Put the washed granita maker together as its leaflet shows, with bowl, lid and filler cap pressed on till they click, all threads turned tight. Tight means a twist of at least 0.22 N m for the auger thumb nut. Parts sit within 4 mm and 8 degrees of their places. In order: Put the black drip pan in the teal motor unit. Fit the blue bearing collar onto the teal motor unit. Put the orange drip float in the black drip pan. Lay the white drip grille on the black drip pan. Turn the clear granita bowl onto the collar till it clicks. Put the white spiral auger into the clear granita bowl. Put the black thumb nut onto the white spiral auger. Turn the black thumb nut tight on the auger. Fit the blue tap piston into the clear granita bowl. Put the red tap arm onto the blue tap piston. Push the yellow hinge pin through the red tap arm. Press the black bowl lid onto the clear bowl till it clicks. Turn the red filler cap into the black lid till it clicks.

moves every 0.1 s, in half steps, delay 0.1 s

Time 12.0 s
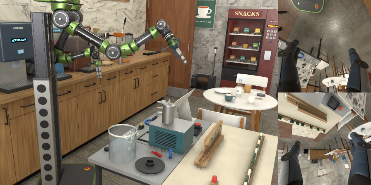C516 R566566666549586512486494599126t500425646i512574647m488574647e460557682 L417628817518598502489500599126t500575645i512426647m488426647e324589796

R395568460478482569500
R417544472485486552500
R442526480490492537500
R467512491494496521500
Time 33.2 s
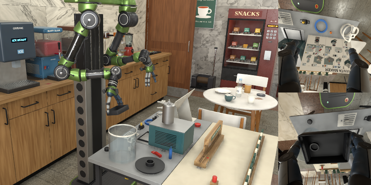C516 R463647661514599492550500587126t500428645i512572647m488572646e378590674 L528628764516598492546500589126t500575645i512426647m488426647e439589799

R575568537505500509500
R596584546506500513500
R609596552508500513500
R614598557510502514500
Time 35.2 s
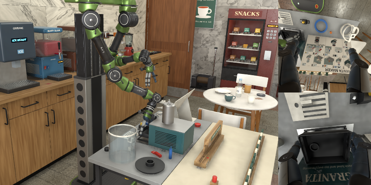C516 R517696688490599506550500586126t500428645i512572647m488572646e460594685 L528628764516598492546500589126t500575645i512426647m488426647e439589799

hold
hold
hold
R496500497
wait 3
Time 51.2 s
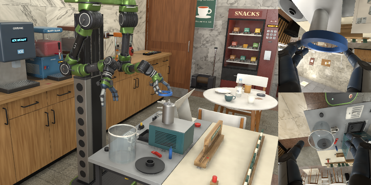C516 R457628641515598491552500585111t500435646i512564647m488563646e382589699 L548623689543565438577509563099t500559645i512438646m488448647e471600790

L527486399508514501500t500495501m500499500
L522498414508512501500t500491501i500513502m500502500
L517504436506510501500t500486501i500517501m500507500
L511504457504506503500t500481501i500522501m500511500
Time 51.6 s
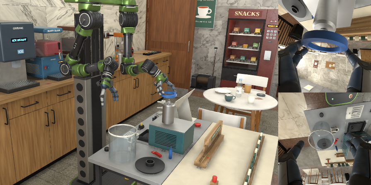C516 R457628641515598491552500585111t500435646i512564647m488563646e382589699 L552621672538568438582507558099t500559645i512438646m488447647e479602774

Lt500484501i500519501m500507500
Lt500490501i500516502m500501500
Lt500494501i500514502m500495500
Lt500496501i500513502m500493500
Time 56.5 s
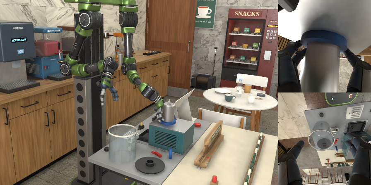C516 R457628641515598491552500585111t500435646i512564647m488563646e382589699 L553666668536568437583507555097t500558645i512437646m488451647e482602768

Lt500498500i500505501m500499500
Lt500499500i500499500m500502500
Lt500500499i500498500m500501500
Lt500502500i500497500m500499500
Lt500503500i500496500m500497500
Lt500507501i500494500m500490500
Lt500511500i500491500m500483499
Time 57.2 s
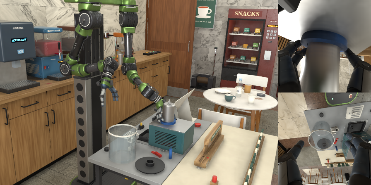C516 R457628641515598491552500585111t500435646i512564647m488563646e382589699 L553667668536568437583507555103t500561645i512434646m488447647e482602768

Lt500509500i500495500m500485499
Lt500505500i500500501m500490499
Li500503501
L496488510
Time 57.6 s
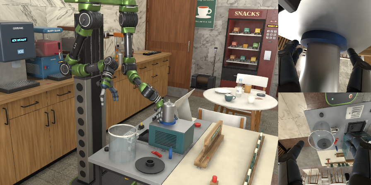C516 R457628641515598491552500585111t500435646i512564647m488563646e382589699 L553666668536568437583507555126t500572645i512427646m488431647e482602768

L486464524
L477444541500496502500
L470434550499492506500
L462444559498480512500
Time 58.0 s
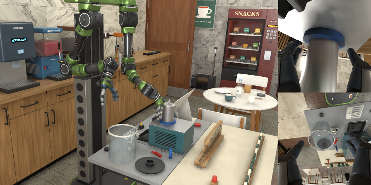C516 R457628641515598491552500585111t500435646i512564647m488563646e382589699 L552664670536568437583507555125t500572645i512429646m488430647e480602772

L452460569498464524500
L447482587499450532500
L454504608499440540500
L467524628499434542500t500492500i500508500m500508500
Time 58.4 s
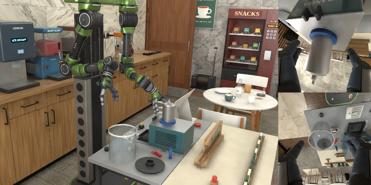C516 R457628641515598491552500585111t500435646i512564647m488563646e382589699 L544655682539572442571516569125t500572645i512429646m488430647e476601781

L485540643501432545500t500488500i500513500m500512500
L499554652501432543500t500488500i500512500m500512500
L510564652503434541500t500488500i500512500m500511500
L514570650504436539500t500488500i500512500m500512500
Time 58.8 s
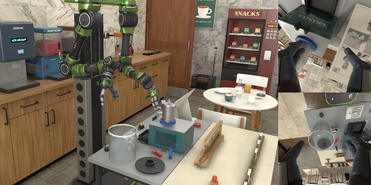C516 R457628641515598491552500585111t500435646i512564647m488563646e382589699 L541660705539581457535530589104t500561646i512440647m488440647e471600788

L516574649504436539500t500488500i500512500m500512500
L516574647504434539500t500488500i500512500m500512500
L516576647504434537500t500488500i500512500m500512500
L514574646506434537500t500488500i500512500m500512500
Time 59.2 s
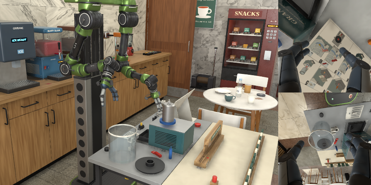C516 R457628641515598491552500585111t500435646i512564647m488563646e382589699 L544672730532590472493532595077t500547646i512453647m488454647e465600787

L515574644506434535500t500488500i500512500m500512500
L514570638506438535500t500488500i500512500m500512500
L514564626505444531500t500492500i500507500m500507500
L511554605504452525500t500493498i500505499m500505499
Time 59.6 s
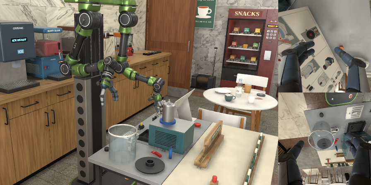C516 R457628641515598491552500585111t500435646i512564647m488563646e382589699 L546685754521596484453524585049t500533646i512467647m488467647e466601779

L511542579505462519500t500497500i500502500m500503500
L507528554504474513500t500495499i500504499m500504499
Lt500487497i500511498m500511498
Lt500499500i500501500m500501500
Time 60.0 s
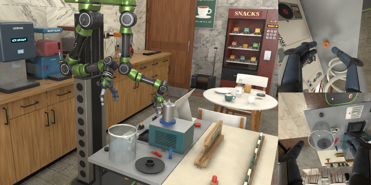C516 R457628641515598491552500585111t500435646i512564647m488563646e382589699 L548693769511599489432516572038t500527645i512472646m488473646e475602774

Lt500491498i500507499m500508499
L500500502t500506502i500497501m500497501
hold
Lt500507502i500497501m500496501
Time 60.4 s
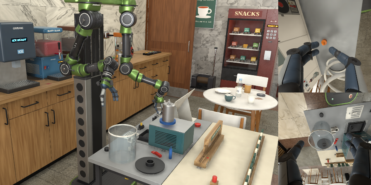C516 R457628641515598491552500585111t500435646i512564647m488563646e382589699 L548694771510599490430514570024t500519644i512478645m488479646e476602774

hold
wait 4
L498500498
hold
hold
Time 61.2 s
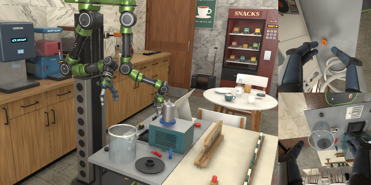C516 R457628641515598491552500585111t500435646i512564647m488563646e382589699 L548694771510599490430514570034t500526646i512475646m488475646e476602774

L500498500
hold
hold
L500516502t500498500m500501500
L502534502t500495498i500503499m500503499
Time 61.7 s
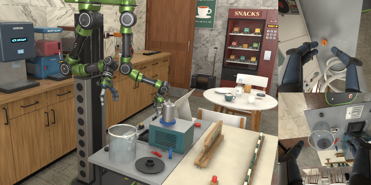C516 R457628641515598491552500585111t500435646i512564647m488563646e382589699 L548694770510599490430514570034t500526646i512475646m488475646e476602774

L504548501500498502500t500498500i500501500m500501500
L504552499t500495498i500504499m500504499
L505548497t500500501i500500501m500500501
L503542496t500496499i500503500m500503500
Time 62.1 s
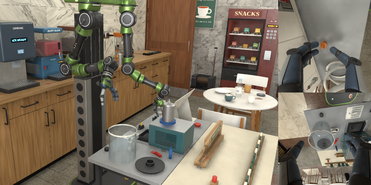C516 R457628641515598491552500585111t500435646i512564647m488563646e382589699 L549701771510599490429514570027t500522644i512477646m488478646e480602774

L503526496t500500501i500500501m500500501
Lt500502500
Lt500503501
Lt500497501i500504500m500504500
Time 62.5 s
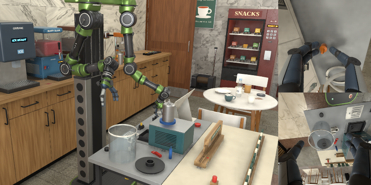C516 R457628641515598491552500585111t500435646i512564647m488563646e382589699 L549706770509599490429514569027t500522645i512478647m488478647e484602773

Li500505500m500506500
Lt500495500i500505500
Lt500494500i500505500m500506500
Lt500494500i500505500m500506500
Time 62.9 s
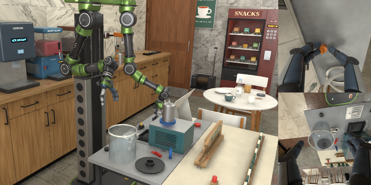C516 R457628641515598491552500585111t500435646i512564647m488563646e382589699 L549706770510599490429514569019t500518646i512482647m488483647e484602773

Lt500495500i500505500m500506500
Lt500499500i500501500m500501500
Lt500495497i500504498m500504498
Lt500491496i500507497m500506497
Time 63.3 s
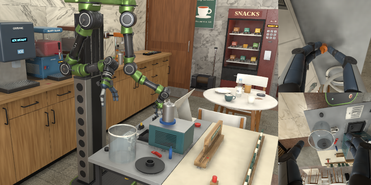C516 R457628641515598491552500585111t500435646i512564647m488563646e382589699 L549706770510599490429514569013t500516646i512484647m488486648e484602773

Lt500488494i500509496m500509496
Lt500489496
hold
hold
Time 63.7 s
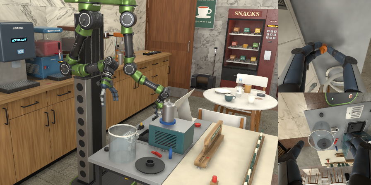C516 R457628641515598491552500585111t500435646i512564647m488563646e382589699 L549706770510599490429514569010t500514645i512485646m488488646e484602773

L498472500m500507498
L498448500
L493438491
L488446476500500498500
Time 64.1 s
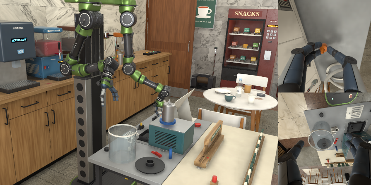C516 R457628641515598491552500585111t500435646i512564647m488563646e382589699 L549702770510599490429514569010t500513645i512485646m488487646e482602773

L477464444
L464478411499500496500
L451484380
L442488361497500495500
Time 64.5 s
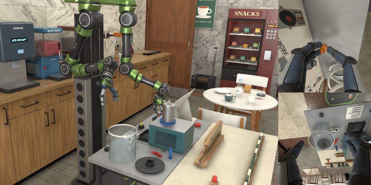C516 R457628641515598491552500585111t500435646i512564647m488563646e382589699 L546695762511599491430514569010t500513645i512485646m488487647e476602775

L439488350
L436488346494502497500
L438486344494502499500
L439486342
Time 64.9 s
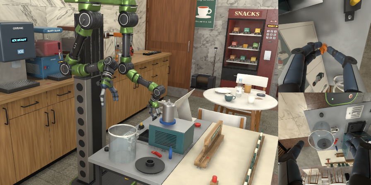C516 R457628641515598491552500585111t500435646i512564647m488563646e382589699 L535693735514598490430517570010t500513645i512485646m488487647e475602776

L439488340494500501500
L439492342
L441498342
L444504345496500499500
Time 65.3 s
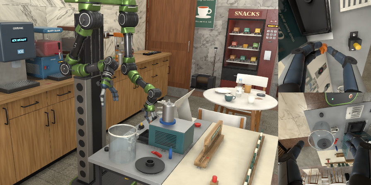C516 R457628641515598491552500585111t500435646i512564647m488563646e382589699 L527691713515598488431519569010t500513645i512485646m488487647e482602770

L455508357
L464508373496500501500
L476506401496500501500
L485504429
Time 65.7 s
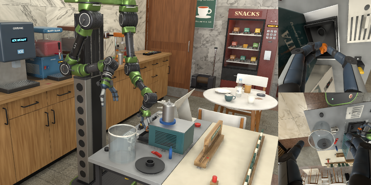C516 R457628641515598491552500585111t500435646i512564647m488563646e382589699 L518693686515598487431520569010t500513645i512485646m488487647e488599754

L490502460
hold
L499498496
hold
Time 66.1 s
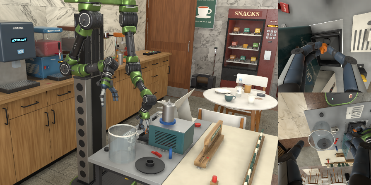C516 R457628641515598491552500585111t500435646i512564647m488563646e382589699 L517693679515598486431521569010t500513645i512485646m488487647e491597746

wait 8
L499500504
hold
hold
hold
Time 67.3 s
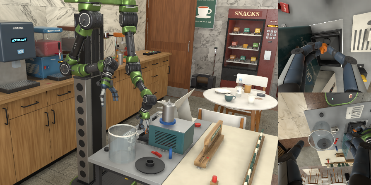C516 R457628641515598491552500585111t500435646i512564647m488563646e382589699 L517693679515598486431521569010t500513645i512485646m488487647e491597746

hold
L500502502
L500508502
L500512502
L500514502
L500514502
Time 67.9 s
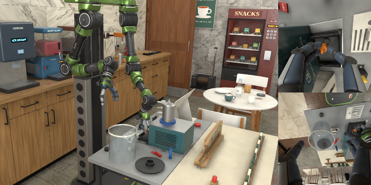C516 R457628641515598491552500585111t500435646i512564647m488563646e382589699 L517694679515598486431520569010t500513645i512485646m488487647e491597745

L499512504
L499512504
L499514504
L500514502
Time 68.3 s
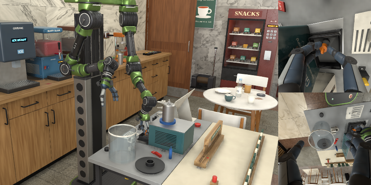C516 R457628641515598491552500585111t500435646i512564647m488563646e382589699 L517697679515598486431520569010t500513645i512485646m488487647e491596744

L499514504
L499514504
L499514504
L500514502
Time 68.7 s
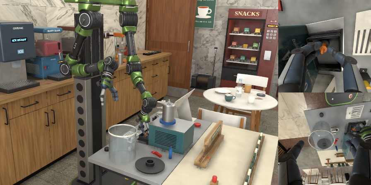C516 R457628641515598491552500585111t500435646i512564647m488563646e382589699 L517699680515598486431521569010t500513645i512485646m488487647e492596743

L500512502
L500512502
L500514502
L500514502
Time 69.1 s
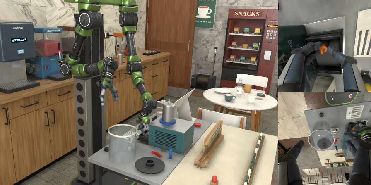C516 R457628641515598491552500585111t500435646i512564647m488563646e382589699 L517702680515598486431520569010t500513645i512485646m488487647e493595741

L500514502t500491497i500509497m500508497
hold
hold
L500498502
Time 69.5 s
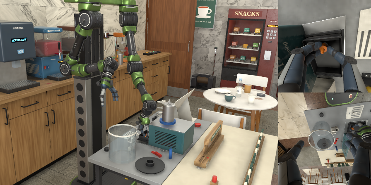C516 R457628641515598491552500585111t500435646i512564647m488563646e382589699 L517704679515598486431520569010t500513645i512485646m488487647e494594739

hold
hold
hold
hold
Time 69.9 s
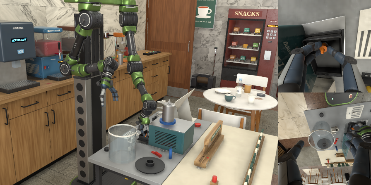C516 R457628641515598491552500585111t500435646i512564647m488563646e382589699 L517703680515598486431520569010t500514645i512485646m488487646e494594739

hold
L498502502
L498504502
L498506502
L500508502
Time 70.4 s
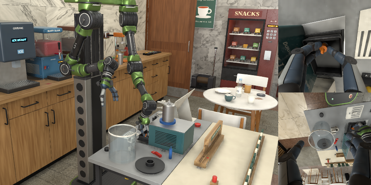C516 R457628641515598491552500585111t500435646i512564647m488563646e382589699 L517704679515598486431520569010t500513645i512485646m488487646e494594739

hold
L500500502
hold
hold
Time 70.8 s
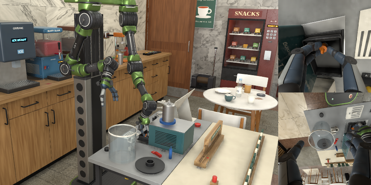C516 R457628641515598491552500585111t500435646i512564647m488563646e382589699 L517704679514598486431520569010t500513645i512485646m488487646e494593738

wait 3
Lt500492497
Lt500496499i500504499m500504499
Lt500501500i500499500m500499500
Lt500502500i500498500m500498500
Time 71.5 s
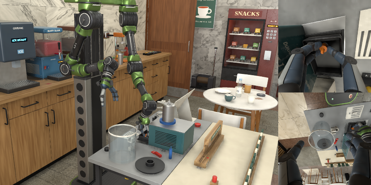C516 R457628641515598491552500585111t500435646i512564647m488563646e382589699 L517704679515598486431520569011t500514645i512485647m488487647e494594739

Lt500503500i500497500m500497500
L497500504t500504500i500496500m500496500
Lt500504500
Lt500505501
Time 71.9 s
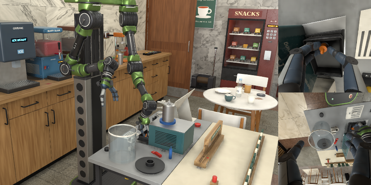C516 R457628641515598491552500585111t500435646i512564647m488563646e382589699 L517703679515598486431520569016t500516645i512481647m488484647e494594739

hold
L497484506t500505501i500498500
L492460509t500505501
L490446511500508498500
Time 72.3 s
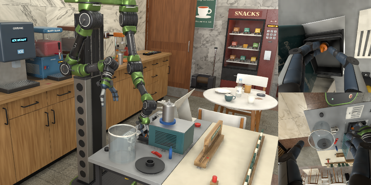C516 R457628641515598491552500585111t500435646i512564647m488563646e382589699 L517703680514598486431520569019t500517645i512480647m488482647e494594740

L488450510501518496500t500501500i500502500m500499500
L488464510505534495500
L487478508507552493500t500499500
L485486508510566489500
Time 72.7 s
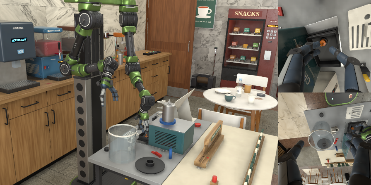C516 R457628641515598491552500585111t500435646i512564647m488563646e382589699 L515695681515598485440521577023t500521645i512481647m488481647e490597747

L480490509510574489500t500501500i500499500m500499500
L476492510512576488500t500503500i500497500m500497500
L473494514512578488500
L471496516512578488500
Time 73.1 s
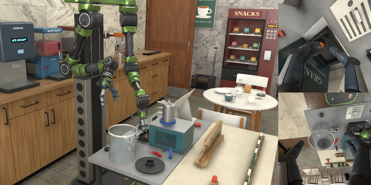C516 R457628641515598491552500585111t500435646i512564647m488563646e382589699 L512693683514598485478518596025t500522645i512480647m488480647e487598749

L471498516512578488500
L471498516512578486500
L471500516514578486500
L471500516514578486500
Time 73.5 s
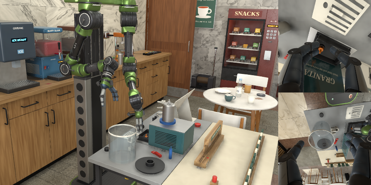C516 R457628641515598491552500585111t500435646i512564647m488563646e382589699 L507693685515598485524511597028t500523645i512478647m488478647e483599752

L469500515514578486500
L469500515514578486500
L469502515514578486500
L469502515514578486500
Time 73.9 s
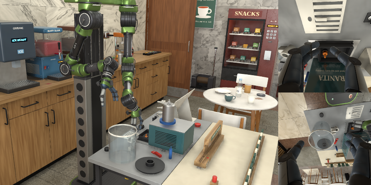C516 R457628641515598491552500585111t500435646i512564647m488563646e382589699 L502693687516598487564500577028t500523645i512478647m488478647e480600758

L467504517514578486500
L465502515512578486500
L465502517512578486500
L465502517514578486500
